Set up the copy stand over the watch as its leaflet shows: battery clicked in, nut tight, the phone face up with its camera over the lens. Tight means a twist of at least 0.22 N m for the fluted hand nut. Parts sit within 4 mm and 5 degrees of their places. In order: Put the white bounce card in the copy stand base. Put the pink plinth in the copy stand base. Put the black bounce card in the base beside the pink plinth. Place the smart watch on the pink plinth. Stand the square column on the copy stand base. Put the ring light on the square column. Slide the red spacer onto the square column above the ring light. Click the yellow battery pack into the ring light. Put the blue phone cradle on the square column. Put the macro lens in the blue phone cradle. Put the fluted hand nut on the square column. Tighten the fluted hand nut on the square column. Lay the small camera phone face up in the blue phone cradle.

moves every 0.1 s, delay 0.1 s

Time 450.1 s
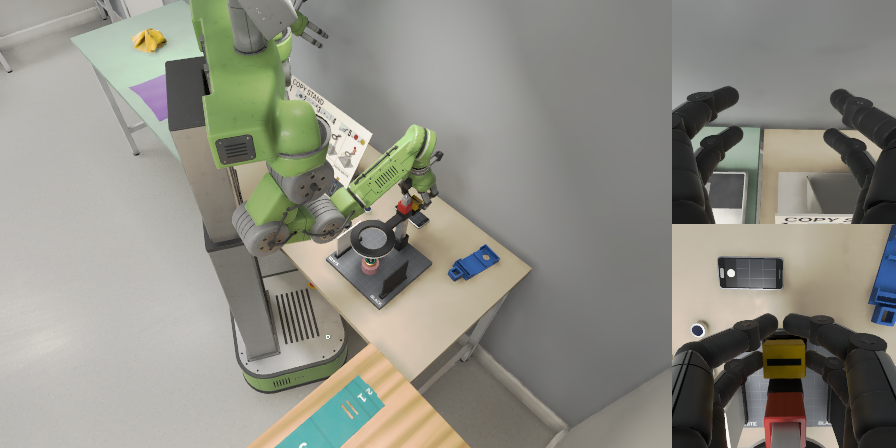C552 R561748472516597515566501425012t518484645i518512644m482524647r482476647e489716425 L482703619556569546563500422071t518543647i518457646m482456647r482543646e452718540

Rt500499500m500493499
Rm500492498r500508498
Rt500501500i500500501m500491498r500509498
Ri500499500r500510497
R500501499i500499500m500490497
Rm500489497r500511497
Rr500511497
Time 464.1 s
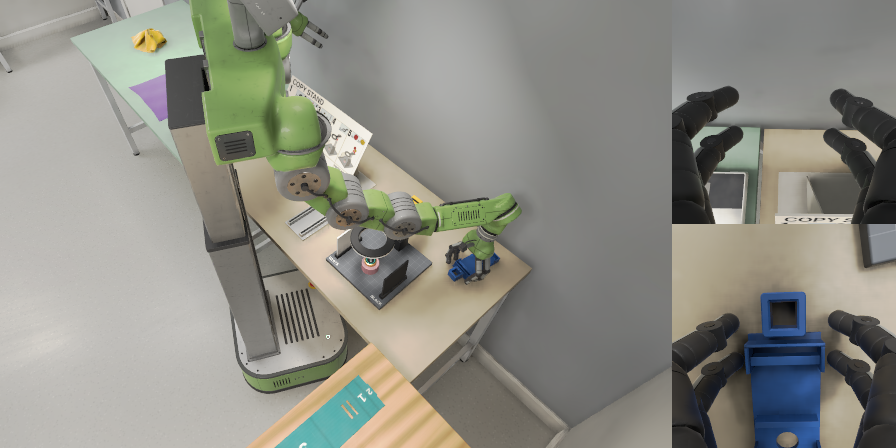C552 R597794437473595485450500587068t518458647i518542647m482545646r482456646e539721431 L482703619556569546563500422071t518543647i518457646m482456647r482543646e452717540

R498500499500500500500t500505500i500495500m500495500r500505500
Rt500505500i500495500m500495500r500505500
Rt500505500i500495500m500495500r500505500
Rt500505500i500495500m500495501r500505501
Rt500505500i500495500m500499500r500500501
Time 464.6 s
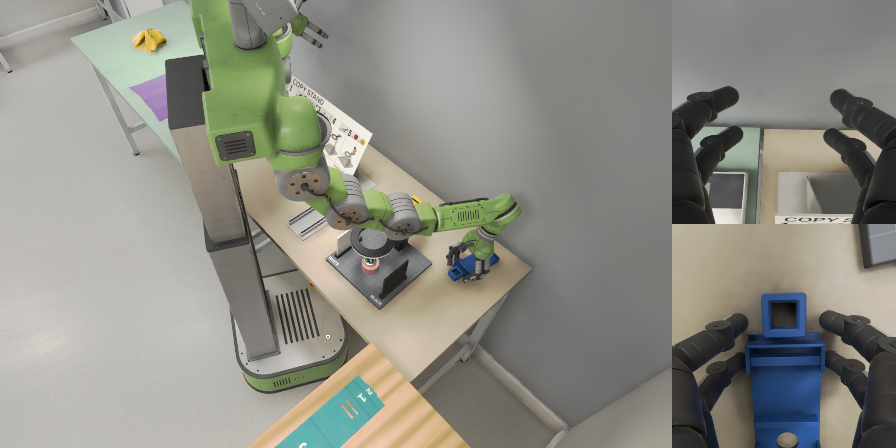C552 R596794436473595485450500587053t518465647i518535647m482541646r482461646e538722431 L482703619556569546563500422071t518543647i518457646m482456647r482543646e452717540

Rt500506500i500495500r500499500
Rt500506500i500494500r500500499
Rt500506500i500494500
Rt500506500i500494500
Rt500506500i500494500
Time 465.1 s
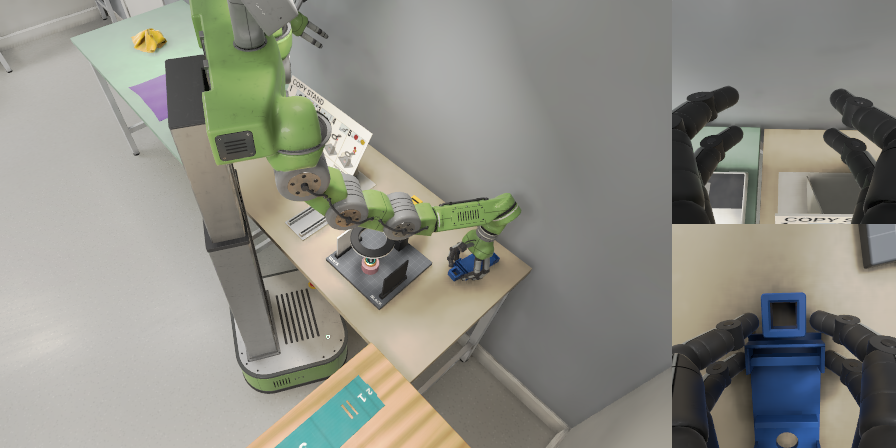C552 R596794437473595485450500587037t518474647i518527647m482540646r482461646e538722431 L482703619556569546563500422071t518543647i518457646m482456647r482543646e452717540

Rt500506500i500494500
Rt500506498i500491498m500491500r500509500
Rt500519492i500473489m500470494r500529494
Rt500531484i500457476m500453484r500546484
Rt500534481i500453470m500449478r500550478
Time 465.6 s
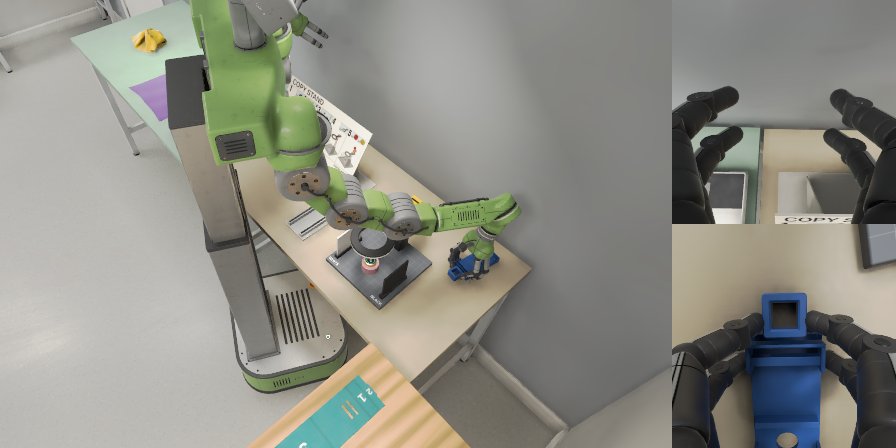C552 R596794437473595485450500587028t518479646i518523647m482538646r482464646e538722431 L482703619556569546563500422071t518543647i518457646m482456647r482543646e452717540

Ri500454471r500549479
hold
Rt500527487i500460479m500457485r500541485
Rt500523490i500465483m500463489r500535489
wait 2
R499496500e501495500 L499495499e500496500
R499489500e501488500 L499488499e500489500
R500480499e501481500 L499480499e500481501
R499473499e500478500 L499474499e500476502
R499471499t501525488i500463481m500460487r500538487e500477500 L499472499e500474502
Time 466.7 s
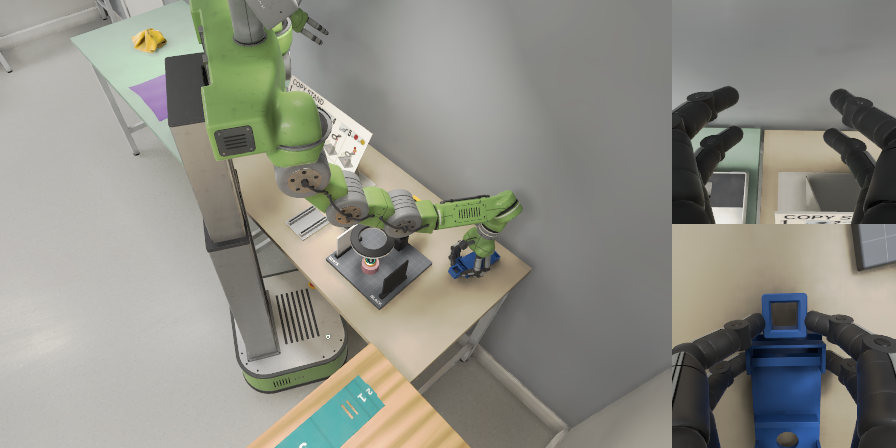C552 R596790437473595485450500587027t518479646i518523646m482538646r482464646e538718431 L483699619556569546563500422071t518543647i518457646m482456647r482543646e452713540

R499474499t501526488i500461480m500458486r500540486e500476500 L499474499e500475501
R499476499t500529485i500457476m500453482r500544482e501476500 L499476499e500477500
R499477499t500531484i500455474m500451481r500547481e501476500 L499478499e500478500
R499476500t500532483i500454472m500450479r500548479e501476500 L499476499e500477500
R499477500e501476500 L499477499e500478500
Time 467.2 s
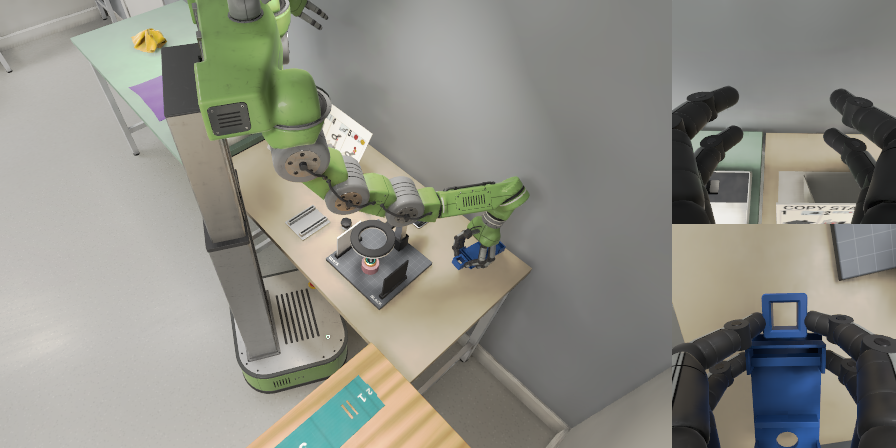C552 R596776436473595485450500587027t518480646i518523646m482538646r482464646e538706431 L483685619556569546563500422071t518543647i518457646m482456647r482543646e452700540

R499480499e501477500 L498480499e500480499
R499487499e502481500 L498488499e501487498
hold
hold
L500499499
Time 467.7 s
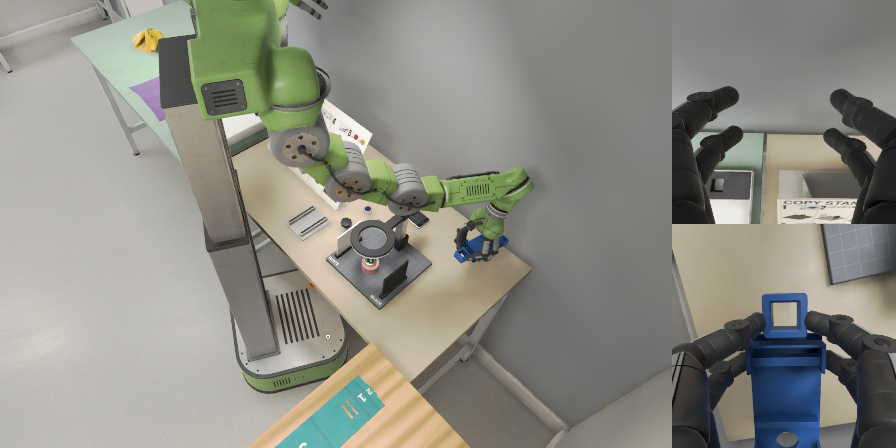C552 R596769437473595485450500587027t518480646i518523646m482538646r482464646e538696431 L482678619556569546563500422071t518543647i518457646m482456647r482543646e452692539

hold
hold
B498497500
B491489500
B482476500
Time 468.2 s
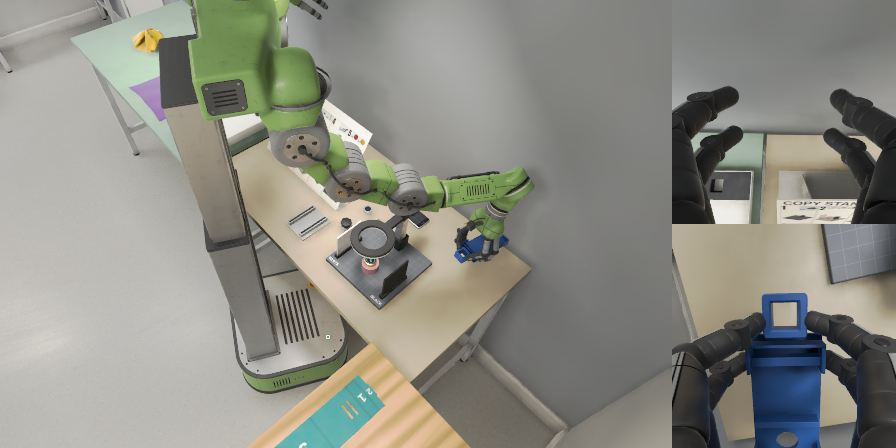C552 R596769436473595484450500587027t518480646i518523646m482538646r482464646e538697431 L483678619556569546563500422071t518543647i518457646m482456647r482543646e452692539

B473464501
B468457501
B466457501
B470462500
B478472500
